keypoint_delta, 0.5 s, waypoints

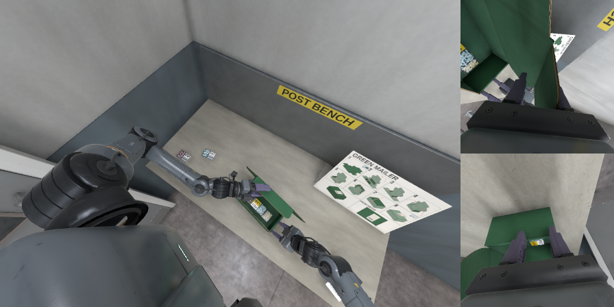R 238 853 -36, -35 86 37, -72 0 -69, 46. L 156 705 125, 95 32 1, 30 -91 29, 43. Base. Camera 942, 0 92 40, 100 0 0

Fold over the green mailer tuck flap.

R498505498503501500497500494 L503538502498507501500498502 B500500500
